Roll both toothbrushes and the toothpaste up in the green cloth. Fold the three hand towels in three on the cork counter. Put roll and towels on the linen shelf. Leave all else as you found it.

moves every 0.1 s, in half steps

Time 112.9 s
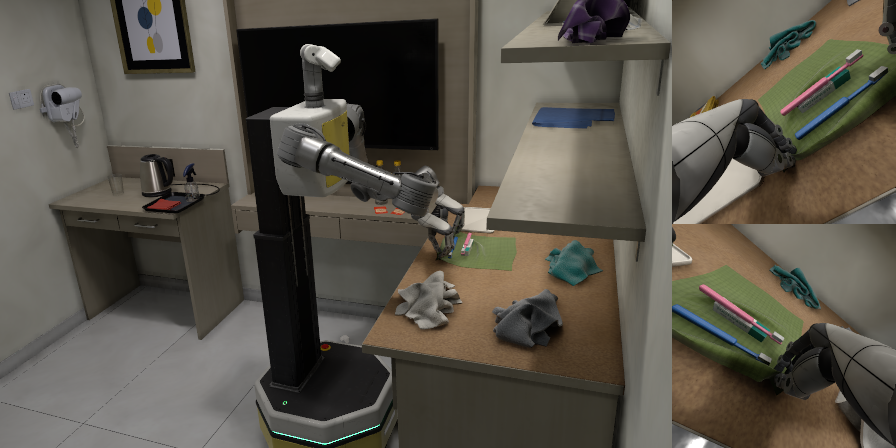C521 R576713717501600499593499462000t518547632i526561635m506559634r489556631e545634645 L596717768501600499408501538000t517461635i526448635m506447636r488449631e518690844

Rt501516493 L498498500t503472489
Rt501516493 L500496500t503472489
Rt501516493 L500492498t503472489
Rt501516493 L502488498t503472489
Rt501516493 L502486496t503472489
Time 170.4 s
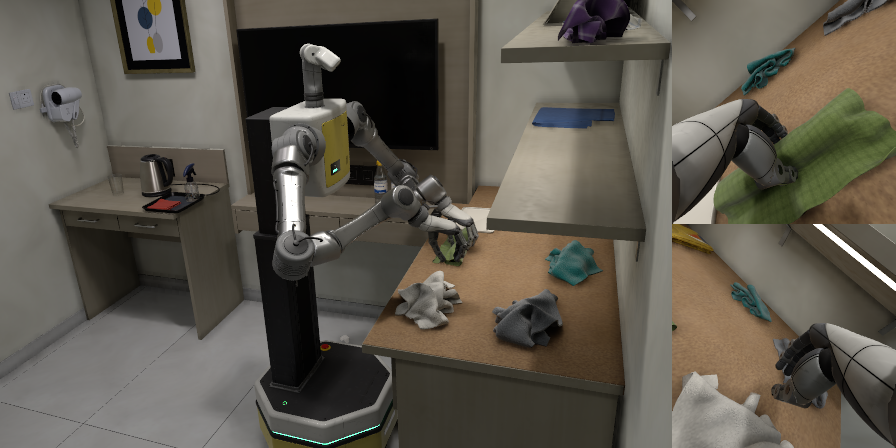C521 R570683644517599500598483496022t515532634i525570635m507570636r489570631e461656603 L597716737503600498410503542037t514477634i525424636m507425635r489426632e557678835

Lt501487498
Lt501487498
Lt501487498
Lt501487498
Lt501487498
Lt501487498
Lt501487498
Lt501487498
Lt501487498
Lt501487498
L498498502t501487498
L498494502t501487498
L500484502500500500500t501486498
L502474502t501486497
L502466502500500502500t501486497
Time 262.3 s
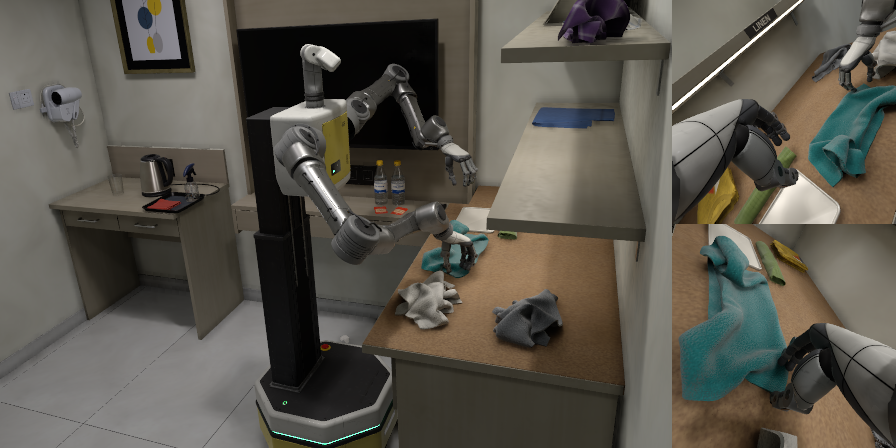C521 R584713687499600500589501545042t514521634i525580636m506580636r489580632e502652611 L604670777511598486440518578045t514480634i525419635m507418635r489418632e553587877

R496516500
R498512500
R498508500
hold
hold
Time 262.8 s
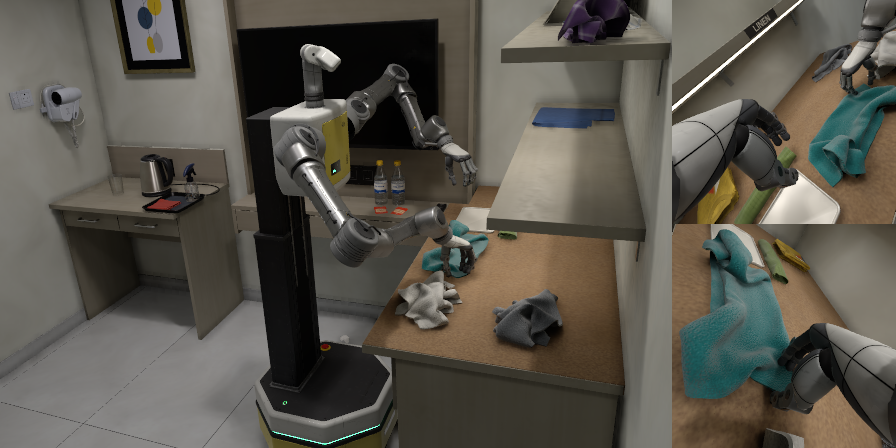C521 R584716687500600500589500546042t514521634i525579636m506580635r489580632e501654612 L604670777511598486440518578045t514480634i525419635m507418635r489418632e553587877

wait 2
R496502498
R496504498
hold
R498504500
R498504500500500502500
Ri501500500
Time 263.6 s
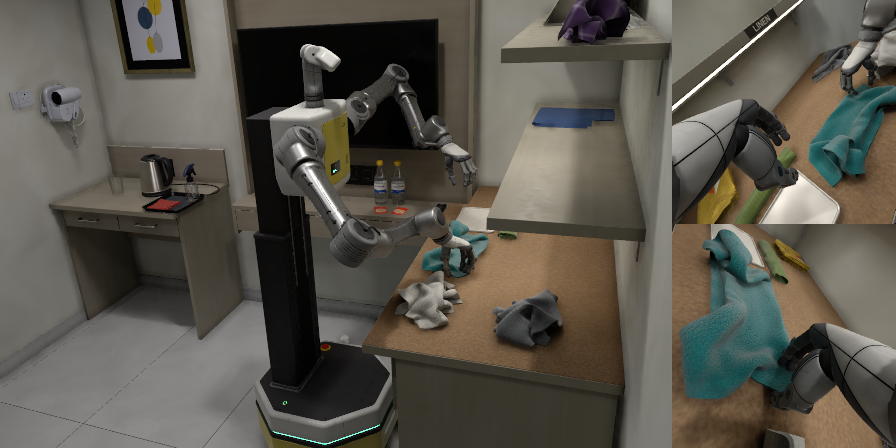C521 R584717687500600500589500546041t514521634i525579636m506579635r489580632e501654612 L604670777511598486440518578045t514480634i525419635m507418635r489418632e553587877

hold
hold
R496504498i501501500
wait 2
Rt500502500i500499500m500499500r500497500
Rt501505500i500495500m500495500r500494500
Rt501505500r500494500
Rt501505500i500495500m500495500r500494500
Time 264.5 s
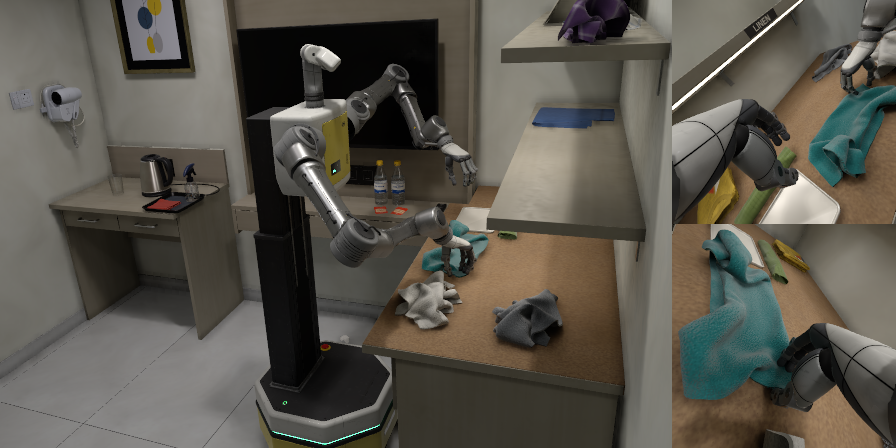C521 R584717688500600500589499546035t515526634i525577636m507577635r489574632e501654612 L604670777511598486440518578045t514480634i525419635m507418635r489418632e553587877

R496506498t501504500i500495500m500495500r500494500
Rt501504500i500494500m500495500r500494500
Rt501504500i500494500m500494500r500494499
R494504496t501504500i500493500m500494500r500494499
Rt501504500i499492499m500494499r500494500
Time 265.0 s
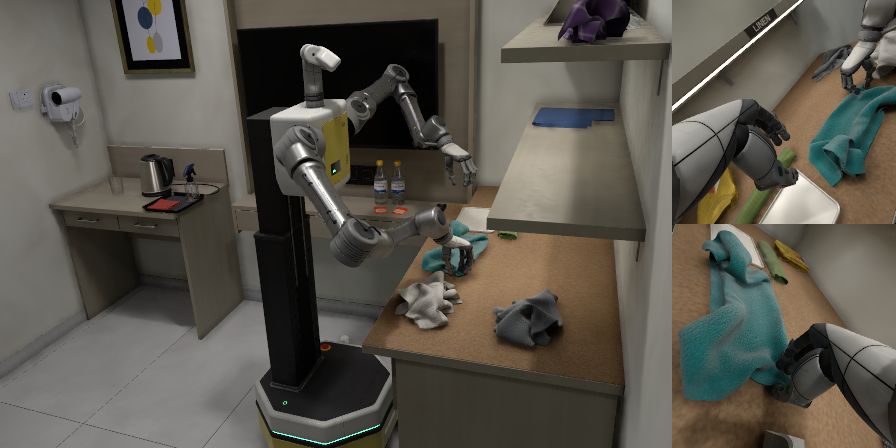C521 R584716688501600500589499546025t515531634i525573636m507572636r489565631e501654612 L604670777511598486440518578045t514480634i525419635m507418635r489418632e553587877

R494506496t501504500i499498499m500493499
Rt501504500r500495500
R496504498t501504500m500495500r500494500
Rt501504500m500495500r500495500
Rt501504500m500494500r500495500
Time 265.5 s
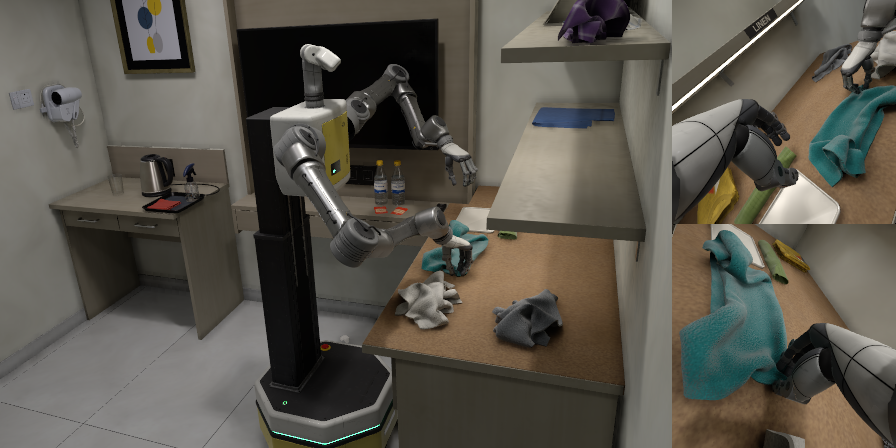C521 R584717688500600500589500546014t516538634i525570635m507566636r489556632e501654612 L604670777511598486440518578045t514480634i525419635m507418635r489418632e553587877

Rt501504500m500499499r500495500
Rt501504500
Rt501505500
Rt501505500
Rt501506500
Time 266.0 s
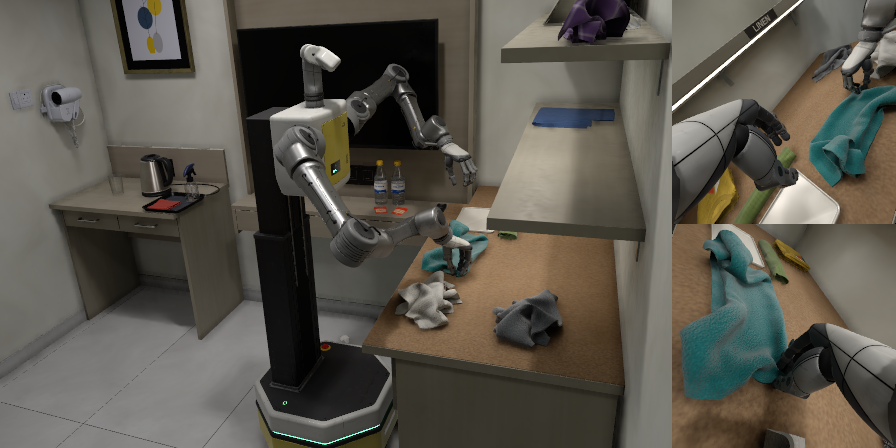C521 R583717688500600500589500546010t517542635i525571635m507566635r489552632e501654612 L604670777511598486440518578045t514480634i525419635m507418635r489418632e553587877

Rt501506499m499500500
Rt501507499
Rt501506498i500498500m500499500r500512500
Rt501510496i500496499m500497499
Rt501512496i500494499
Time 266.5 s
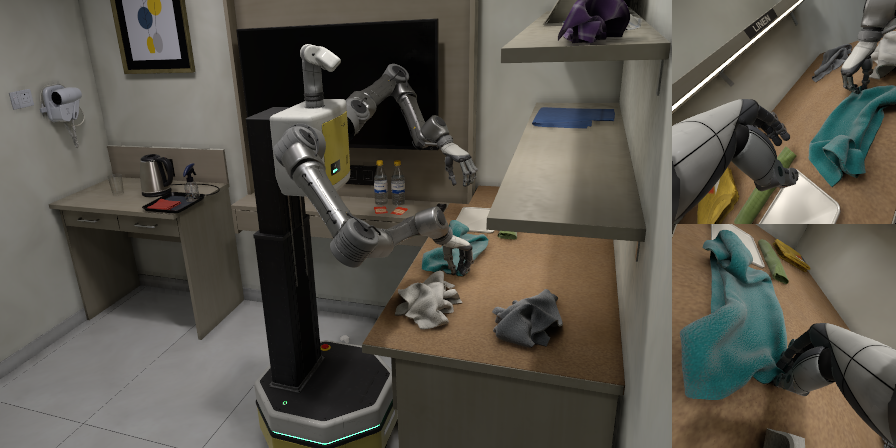C521 R583717688500600500589500546007t518545635i525571635m506566635r489561632e501654612 L604670777511598486440518578045t514480634i525419635m507418635r489418632e553587877

Rt501511496r500502500
Rt501510496m500497499
Rt501510496
Rt501510496
Rt501510497
Rt501510497
Rt501510497
Rt501510496
Rt501510496
Rt501510496
Rt501510496
Rt501510496
Rt501510496
Rt501510497
Rt501510497
Rt501510497
Rt501510496
Rt501509496
Rt501509496
Rt501510497
R496502498t501510497
Rt501510497
R498504498t501509496
Rt501509497
Rt501509497
Rt501510497
Rt501510496
Rt501509496
Rt501509496
Rt501510497
Rt501510497
R496502498t501513496i499493498m500496499
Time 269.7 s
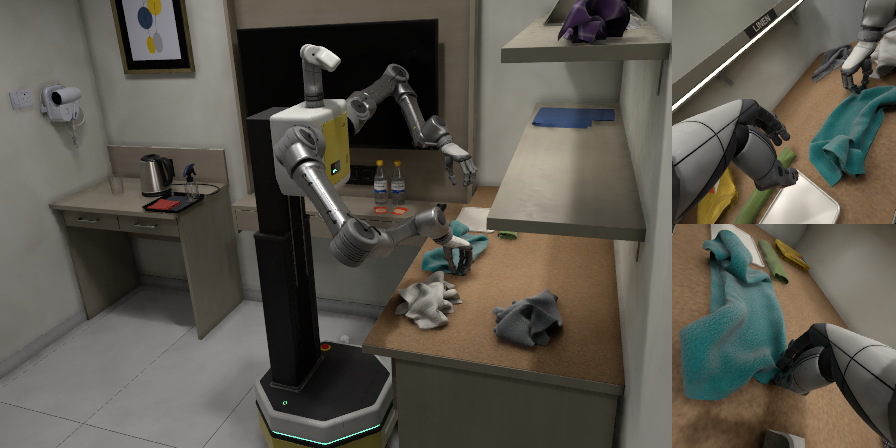C521 R583717688500600500589500546005t518547634i525571636m506566635r489563632e501654612 L604670777511598486440518578045t514480634i525419635m507418635r489418632e553587877

Rt502522490i499488496m500493497
R496498496t504530485i498483494m500490496
R496494496t504530484i498483494
R496488496t503530484i498483494
R496484496t503529485
R496480496t503529485
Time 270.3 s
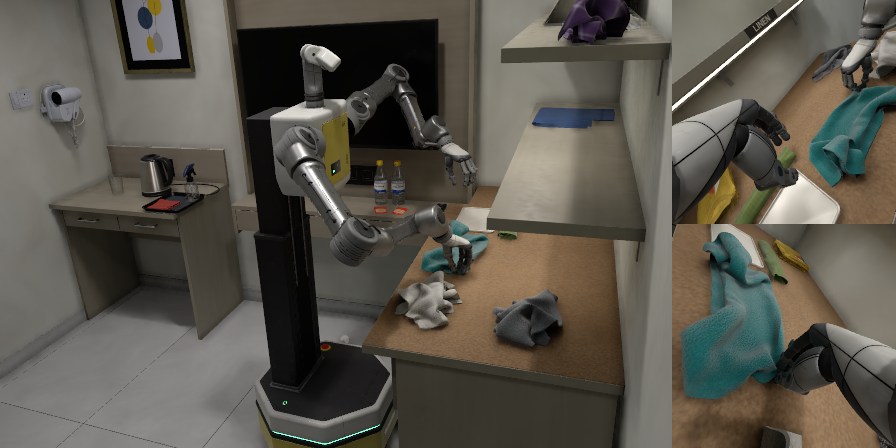C521 R583715687500600500589500546003t518549634i525569635m507567635r489563632e501653611 L604670777511598486440518578045t514480634i525419635m507418635r489418632e553587877

R496478496t503529485
R496474496t503529485
R496468494500502498500t503529485
R496462496502504498500t503529485
R496454496502506498500t503529485
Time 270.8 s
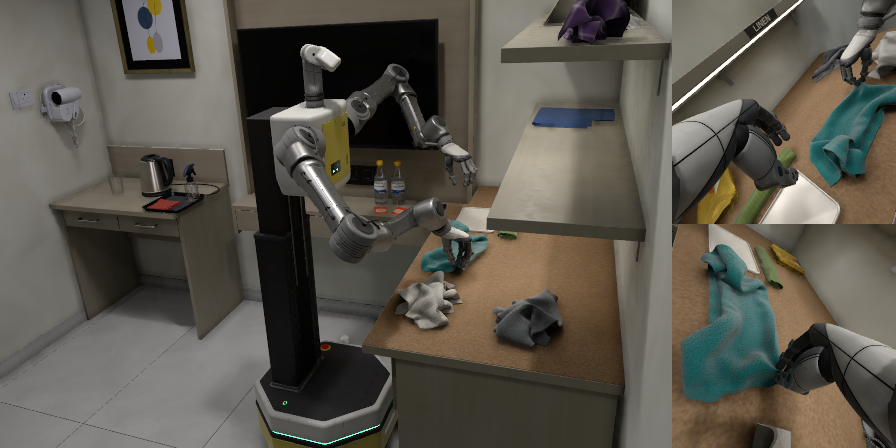C521 R583708686501600500589499545003t518549634i525568635m507567636r489563632e501649609 L604670777511598486440518578045t514480634i525419635m507418635r489418632e553587877

R496446496502508498500t503529485
R496444494502510496500t503529485
R496448494502510496500t503529485
R496458496502508496500t503529485
R498470498502506496500t503529485
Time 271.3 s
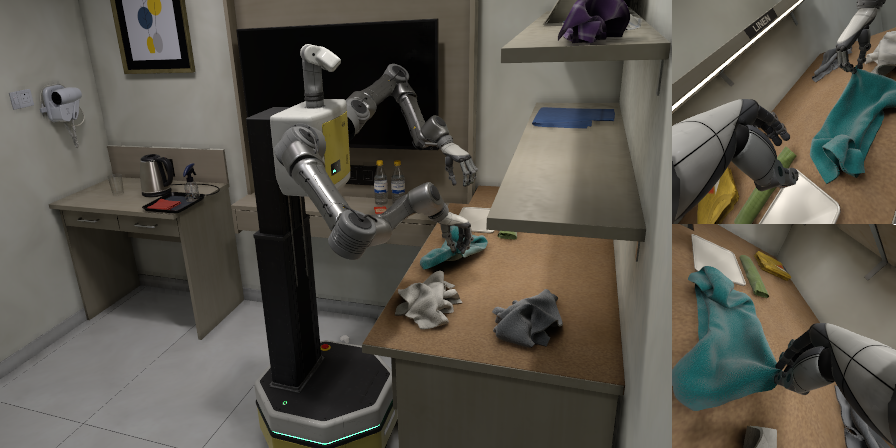C521 R582695685504600502592496538003t518549634i525568635m507567636r489563632e500646606 L604670777511598486440518578045t514480634i525419635m507418635r489418632e553587877

R498486498500504498500t503529485
Rt503529485
Rt503529485
Rt503529485
Rt503529485
R498492500500502500500t503529485 L498498498498498502500
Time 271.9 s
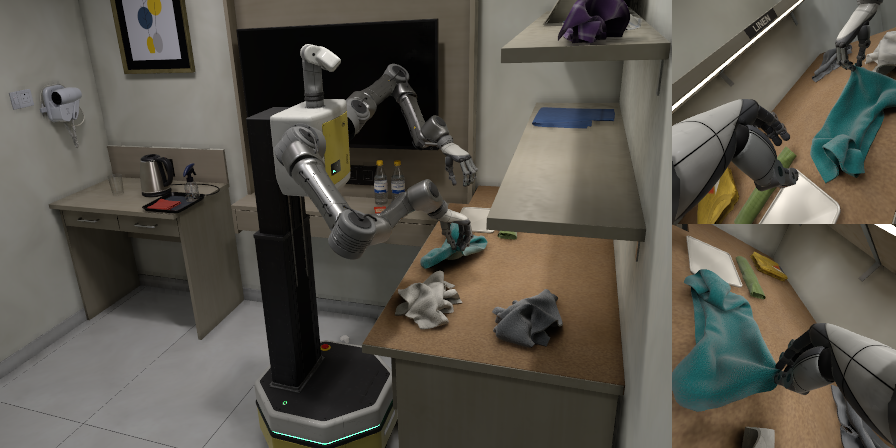C521 R582693685505600502593495536003t518549634i525568635m507568636r489563632e500645606 L604670777510598486440518578045t514480634i525419635m507418635r489418632e553587877

R498484500502504498500t503529485 L500498500496496506500
R498472502502506496500t503529485e504492498 L502498500493494509500
R496464502502510494500t503529485e504490498 L502498500489492513500
R498454504502512494500t503529485e508492499 L504498500487490515500
R498450504502514494500t503529485e508496501 L506500500485490517500
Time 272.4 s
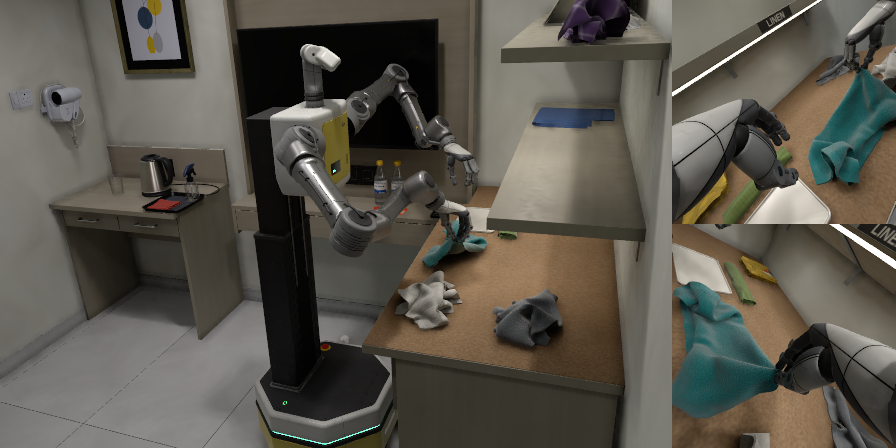C521 R583685686509600503595491529003t518549634i525569635m507568636r489563632e501644606 L605670776501598478433517572045t514480634i525419635m507418635r489418632e553587877

R498444504501516492500t503529485e510496503 L506500500483488517500
R498442504503516492500t503529485e512494503 L504498500483488517500
R498444506503514492500t503529485e516492505 L504500500483488517500
R498446504501514490500t503529485 L504500500483488515500
R498448504501514490500t503528485 L504500498485490513500
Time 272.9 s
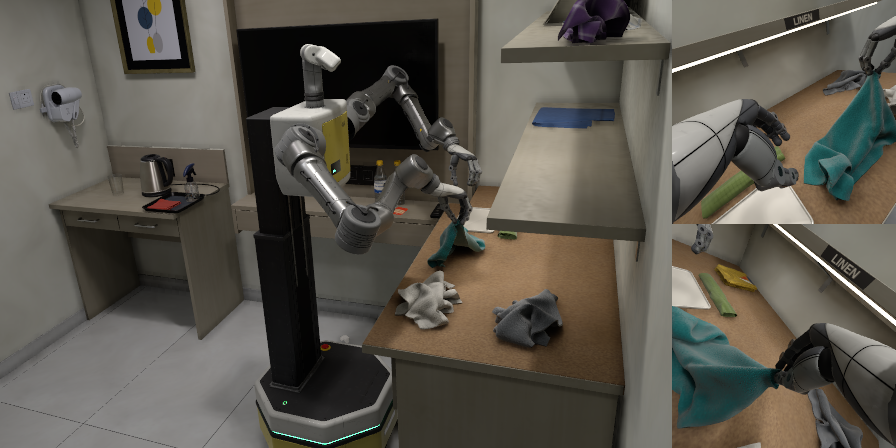C521 R583671687517598503597482516003t518550633i525569635m508568636r489563632e504642607 L606670776490592463423516562045t514480634i525419635m507418635r489418632e553589877

R498452504501512490500t503528485 L502500498487490511500
R500452504501512490500t503528485 L502498496487492511500
R502450502501512490500t503528485 L500500496487492511500
R502450502501512488500t503528485 L499500492487492509500
R502450502499512488500t503528485 L499500492487490509500
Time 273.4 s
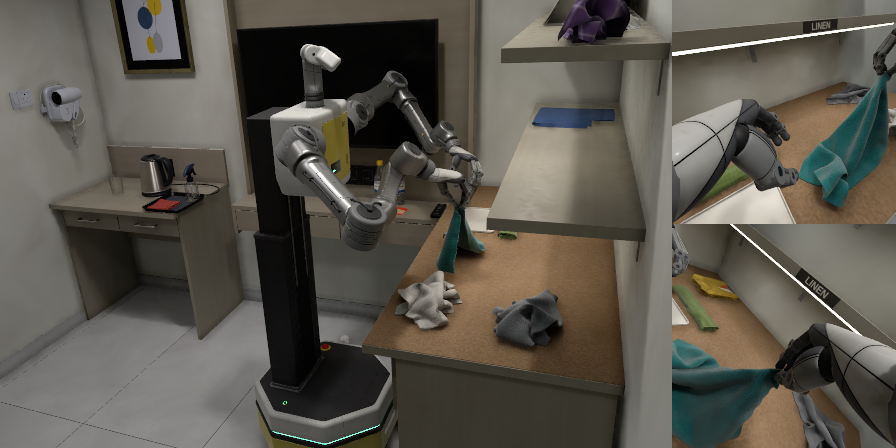C521 R584658688527596502596473505002t519550633i525569635m508569636r489563632e508641609 L607670774484586452418515555045t514480634i525419635m507418635r489418632e552594879

R502450502499512486500t503528485e525488510 L499500492487492509500
R502448502499512486500t503528485e527486512 L497500490487492509500
R502450502501512486500t503528485e523488508 L495500488489492509500
R500450502499512486500t503528485 L495498490489492509500
R498452500499510488500t503528485 L495500490487492509500
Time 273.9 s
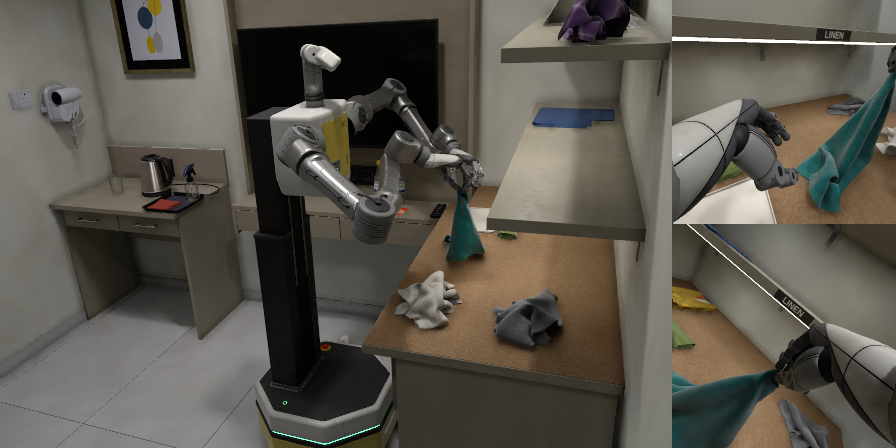C521 R586646689538592498592462496002t519550633i525569635m508569637r489563632e514638611 L607670771481579441413514547045t514480634i525419635m507418635r489418632e550602880

R498452500499510488500t503527485 L495500492486492507500
R498452500499508486500t503527485e520522527 L493500492486492507500
R496450502499508486500t503527485e522568553 L493500492487492509500
R494450500499508486500t503527485e523588570 L493504492485490509500
R494448498497508484500t503527486e525574572 L493504490485490509500
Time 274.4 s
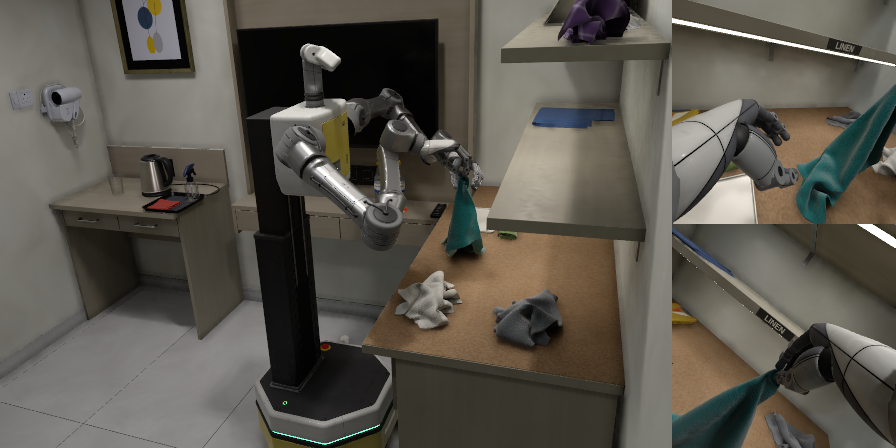C521 R586633689548588495587452490002t519551633i525569635m508569637r489563632e520647621 L606671769480569430408512538045t514480634i525419635m507418635r489418632e547612882

R494448498497508484500t503527486e527550564 L491504491484490507500
R494446500497508484500t503527485e530526552 L491504489484492507500
R496448500497508484500t503527486e529508540 L491506487484492507500
R496448500497508484500t503527486e528496528 L491506487484492507500
R496452498497508486500t503527486e525486518 L491506489484492507500
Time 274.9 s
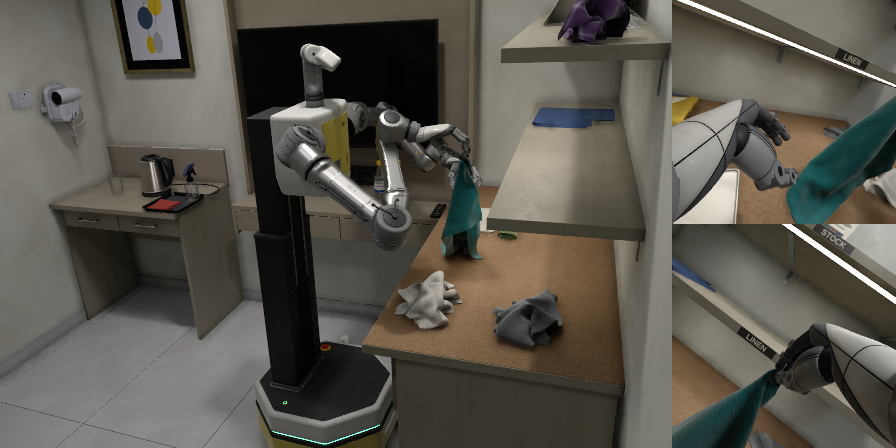C521 R586620689559580489579440486002t519551633i525569635m508570637r489563632e527654633 L605672766481557420405510530045t514480634i525419635m507418635r489418632e542626883

R494456500497506486500t503527486 L491504491486492507500
R496462500497504488500t503527486 L491504491488494505500
R496468500497504490500t503526486 L493502492490494503500
R496478498499504492500t503526486 L496502494494496502500
R496486498t503526486 L496500496496498502500
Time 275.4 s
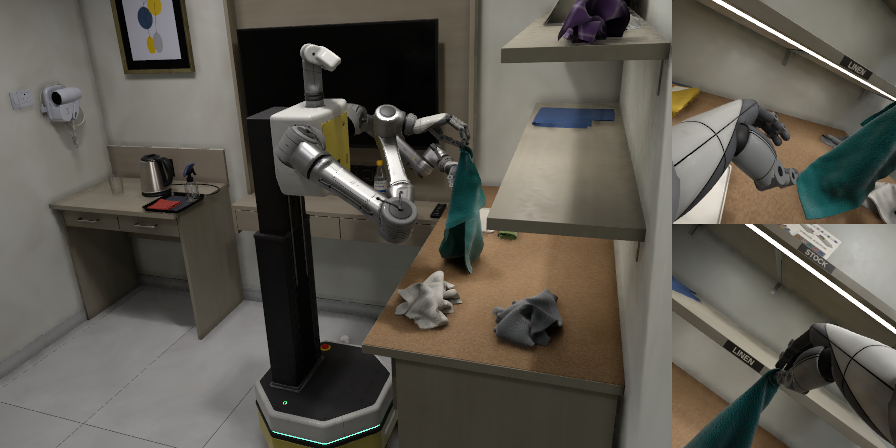C521 R586612689565575486573434484002t519551633i525570635m508570637r489563632e532649635 L604673764483550415403509524045t514480634i525419635m507418635r489418632e537636882

Rt503526486
R498496498t503526486
Rt503526486
Rt503526486
Rt503526486
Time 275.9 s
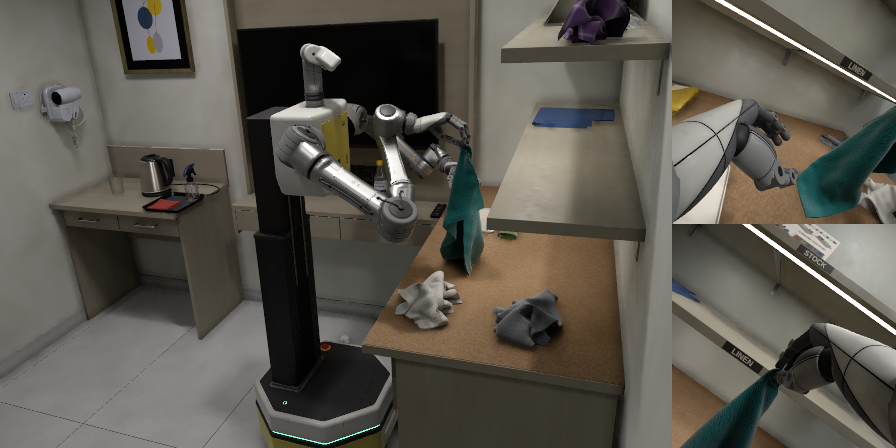C521 R586611689565575486573433484002t519551633i525570635m508570637r489563632e532649635 L604673764483549415403508524045t514480634i525419635m507418635r489418632e537637882

Rt503526486
Rt503526486
Rt503526486
Rt503526486
Rt503526486
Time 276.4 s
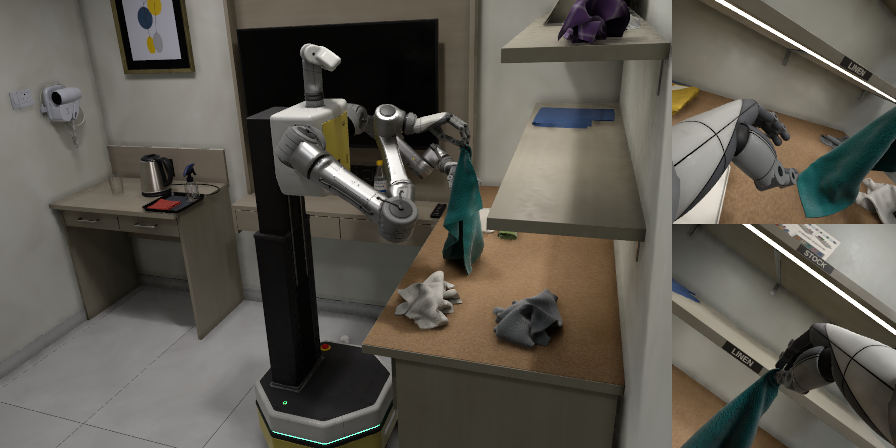C521 R586611689565575486573433484002t519551633i525570635m508570637r489563632e532649635 L604673764483549415403508524045t514480634i525419635m507418635r489418632e537637882

Rt503526486
Rt503526486
Rt503526486
Rt503526486
Rt503526486
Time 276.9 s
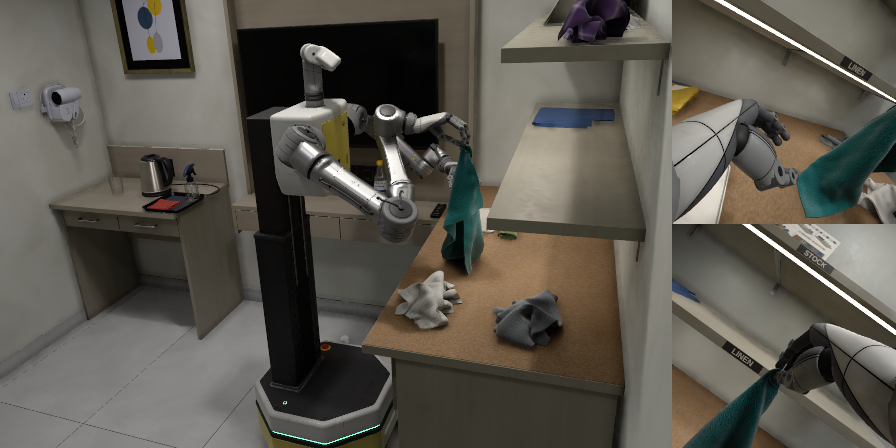C521 R586611689565575486573434484002t519551633i525570635m508570637r489563632e532649635 L604673764483549415403508524045t514480634i525419635m507418635r489418632e537637882

Rt503526486
Rt503526486
Rt503526486
Rt503526486
Rt503526486
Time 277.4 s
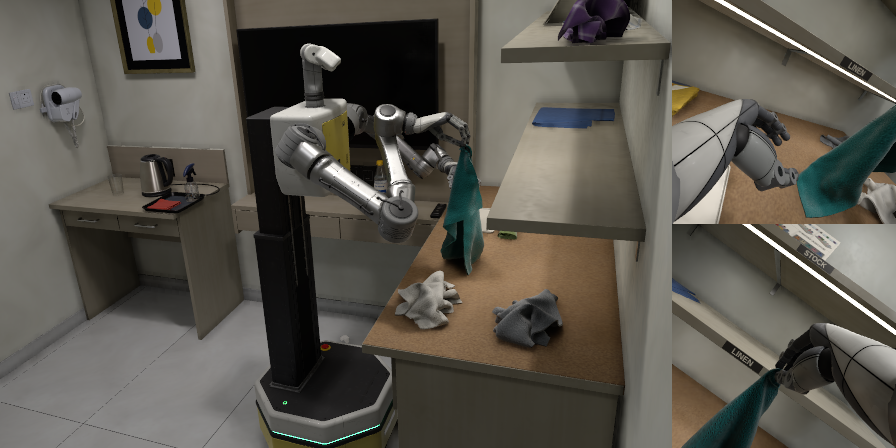C521 R586611689565575486573434484002t519551633i525570635m508570637r489563632e532649635 L604673764483549415403508524045t514480634i525419635m507418635r489418632e537637882

Rt503526486
Rt503526486
Rt503526486
Rt503526486
R496494498t503526486 L498494498
R496482498t503526486e500484498 L498484498e502488498
R496466500t503526486e500466498 L496468498e502472498
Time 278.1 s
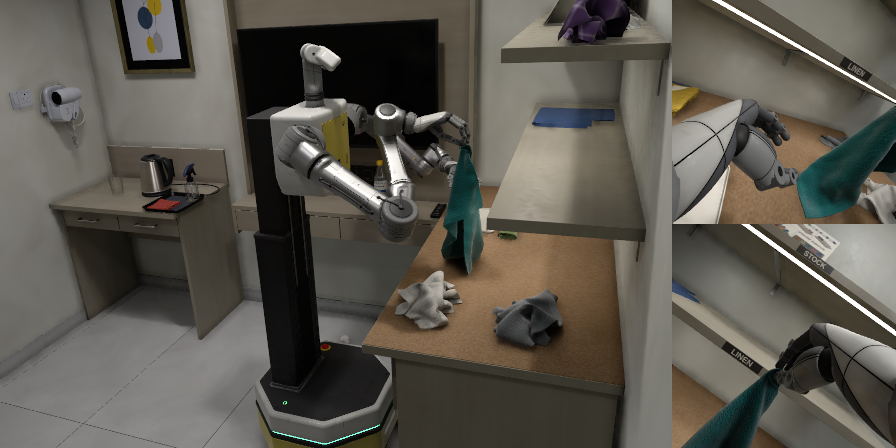C521 R586610689565575486573434484002t519551633i525570635m508570637r489563632e532647635 L604672764483549414403508524045t514480634i525419635m507418635r489418632e537636882

R496452500t503526486e500454498 L496452500e502456500
R494444498t503526486e504450502 L496442500e504448502
R496444498t503526486e504450502 L498442498e506448500
R498448498t503526486e502454500 L498450498e506452500
R498456498t503526486e498458498 L498456498e504458498
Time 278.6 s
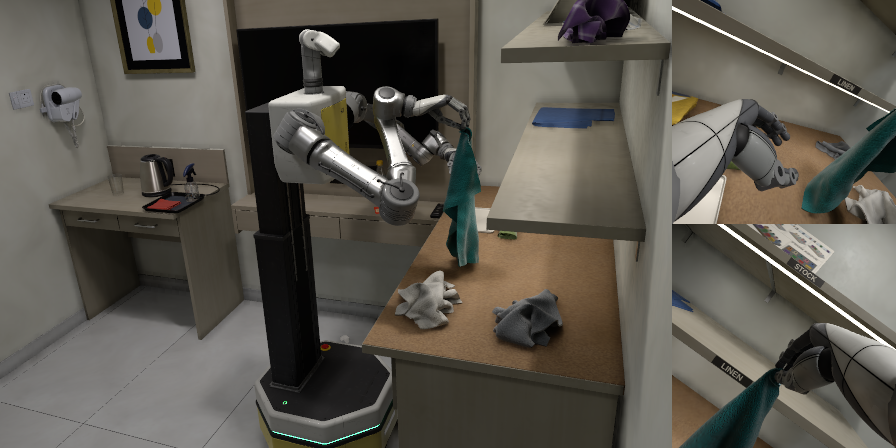C521 R586597689565575486573434484002t519551633i525570635m508570637r489563632e533635636 L604659764483549415403508524045t514480634i525419635m507418635r489418632e537623882

R496458498t503526486e498460498 L496458498e502460498
R496458498t503526486e498460498 L496458498e502460498
R496456498t503526486e498460500 L496458500e502460498
R496464500t503526486e492466499 L496464500e502464496
R496480500t503526486e492480497 L496478498e502478496
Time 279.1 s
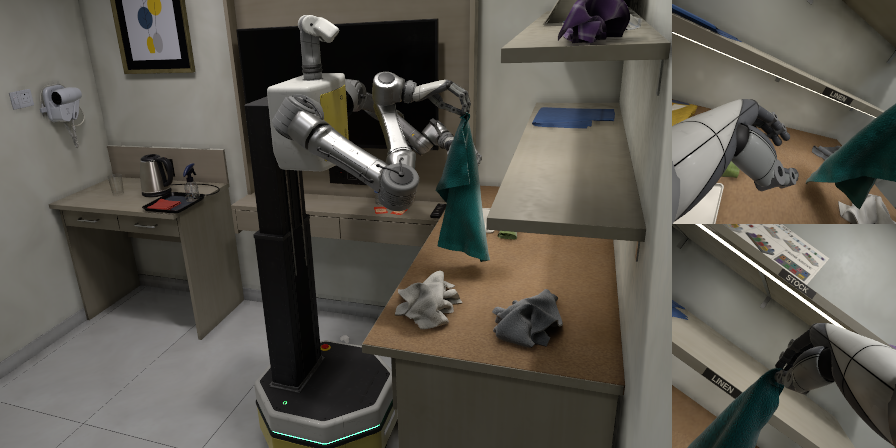C521 R586587689565575486573433484002t519551633i525570635m508570637r489563632e533624635 L604649764483549415403508524045t514480634i525419635m507418635r489418632e537613882

Rt503526486 Le504494496
Rt503526486
Rt503526486
Rt503526486
Rt503526486
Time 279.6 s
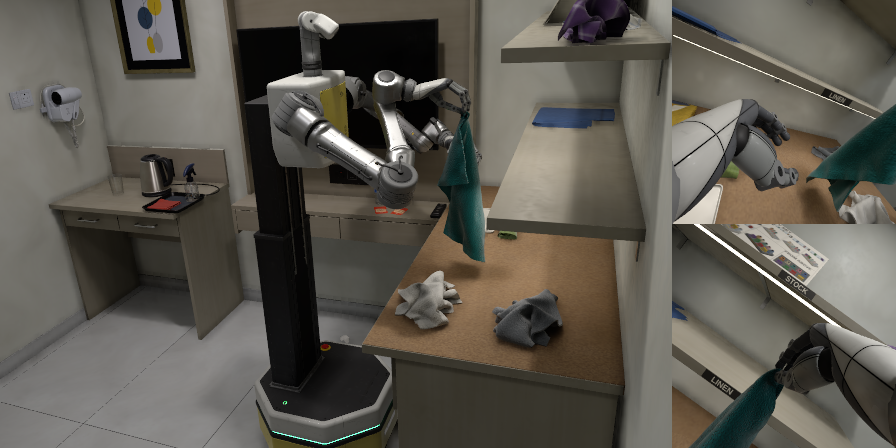C521 R586586689565575486573434484002t519551633i525570635m508570637r489563632e532623635 L604648764483549415403508524045t514480634i525419635m507418635r489418632e537612882

Rt503526486
Rt503526486
Rt503526486
Rt503526486
Rt503526486
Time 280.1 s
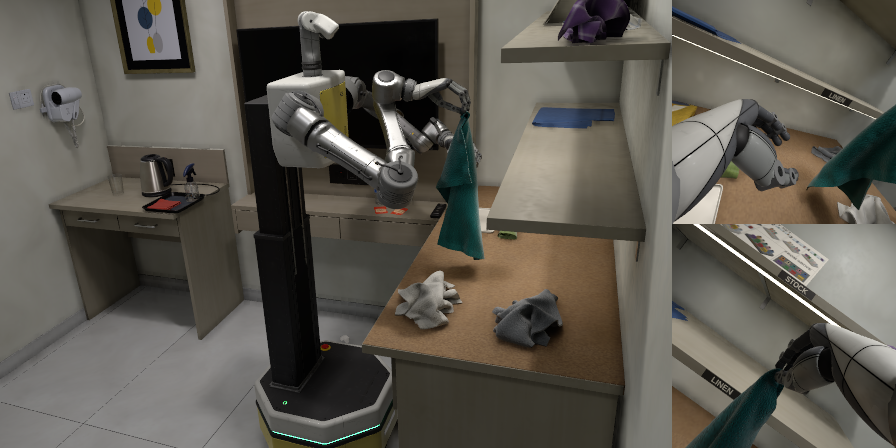C521 R586586689565575486573433484002t519551633i525570635m508570637r489563632e532623635 L604648764483549415403508524045t514480634i525419635m507418635r489418632e537612882

Rt503526486
Rt503526486
Rt503526486
Rt503526486
Rt503526486
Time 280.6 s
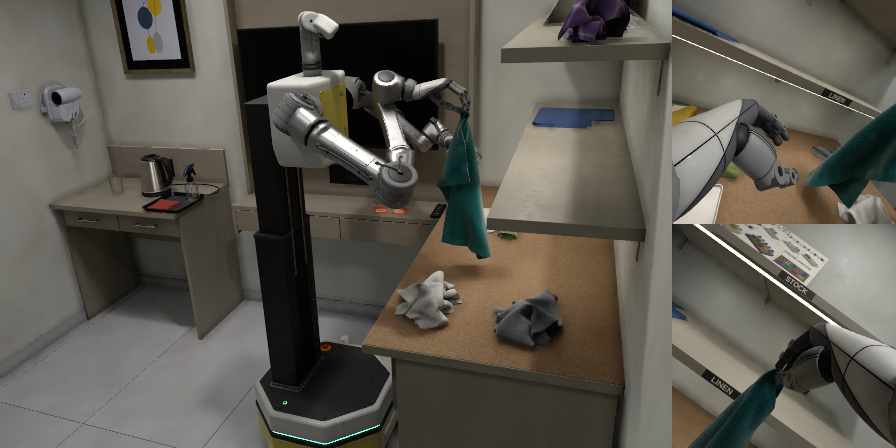C521 R586586689565575486573433484002t519551633i525570635m508570637r489563632e532623635 L604648764483549415403508524045t514480634i525419635m507418635r489418632e537612882

Rt503526486
Rt503526486
Rt503526486
Rt503526486
Rt503526486
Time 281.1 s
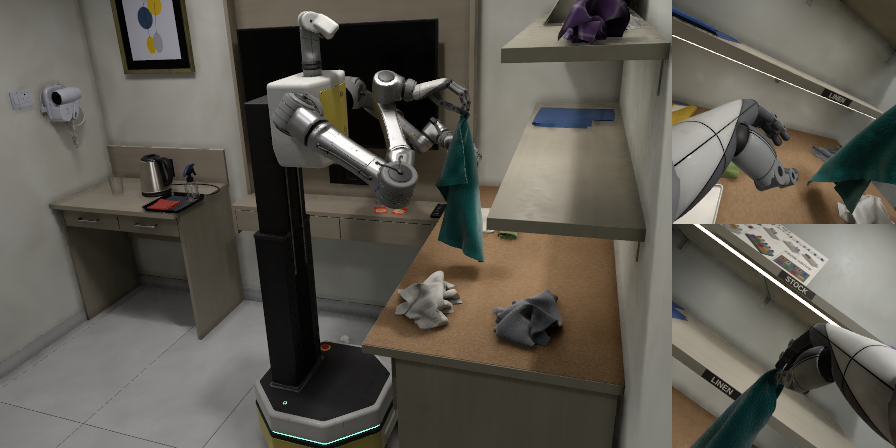C521 R586586689565575486573433484002t519551633i525570635m508570637r489563632e532623635 L604648764483549415403508524045t514480634i525419635m507418635r489418632e537612882

Rt503526486
Rt503526486
Rt503526486
Rt503526486
Rt503526486
